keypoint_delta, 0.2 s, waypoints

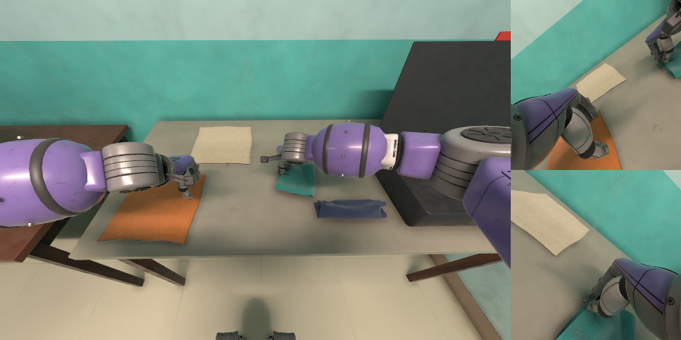R 99 478 426, 6 100 1, 0 -1 100, 1, tips 14 34 125, 21 51 126, 4 51 126, -12 47 122. L -180 395 287, 0 100 1, 0 1 -100, 50, tips 15 -15 124, 21 -79 125, 4 -79 125, -13 -80 122. Base. Head 0 49. Camera 519, 0 75 66, 100 0 0

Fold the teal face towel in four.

R503490500501500504501500495t504532487i499483492m501490495r500500499 L500500500500500495500500504t500500500i500500500m500500500r500500500 B500500500
